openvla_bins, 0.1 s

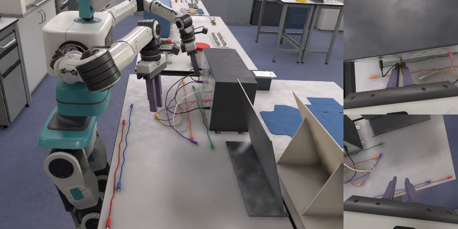R -53 -30 1122, 8 90 43, -39 43 -82, 30. L 125 -207 1617, 27 84 48, 4 49 -87, 11. Base. Camera 1593, 5 -87 -48

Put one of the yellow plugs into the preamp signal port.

128 128 128 128 128 128 59 132 128 128 128 128 128 0 128 128 128
